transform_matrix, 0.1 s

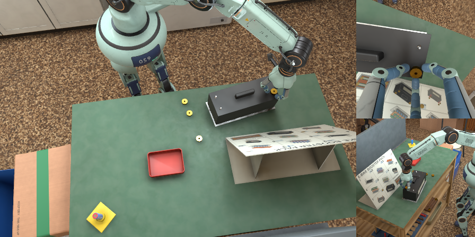R 573 332 122, -1 0 -100, 58 81 0, 31, tips 0 -23 146, 21 12 146, -21 12 147. Base. Camera 850 -241 1097, -35 18 -92, 51 86 -3
matrix: -0.813 0.583 -0.006 0.573 0.583 0.813 -0.001 0.332 0.005 -0.004 -1.000 0.122; gripper: 0.031; thumb: 0.000 -0.023 0.146; index: 0.021 0.012 0.146; middle: -0.021 0.012 0.147
base: 0.000 0.000 0.000

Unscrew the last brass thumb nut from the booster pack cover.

matrix: -0.422 0.907 -0.005 0.573 0.907 0.422 0.002 0.332 0.004 -0.004 -1.000 0.122; gripper: 0.030; thumb: 0.000 -0.021 0.147; index: 0.019 0.011 0.147; middle: -0.018 0.010 0.147
